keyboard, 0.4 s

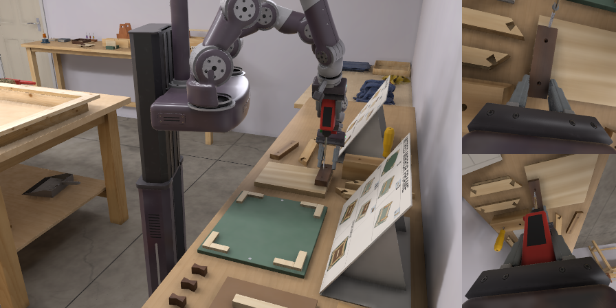R 306 392 1239, 15 91 38, -93 1 36, 46. L 337 611 1323, -16 89 -42, -93 1 36, 39. Base. Camera 659, 0 39 92, 100 0 0

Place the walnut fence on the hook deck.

R> d3 f19 w8 x10 L> d1 f6 x39
